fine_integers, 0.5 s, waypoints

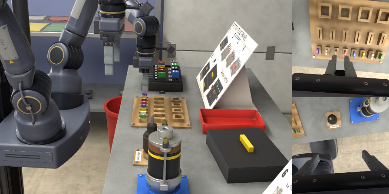R 325 -329 291, 0 0 -100, 0 -100 0, 110. L 384 72 85, 0 1 -100, 5 -100 -1, 19. Base. Camera 477 -1353 596, -6 93 -36, 100 7 2
32540,-32934,29116,31413,0,-31,11000,38421,7239,8536,-31328,-806,16,1888,0,0,0

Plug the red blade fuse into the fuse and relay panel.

32543,-32928,29110,31418,0,-36,11000,38005,5706,3950,-31394,-803,26,1888,4,16,4
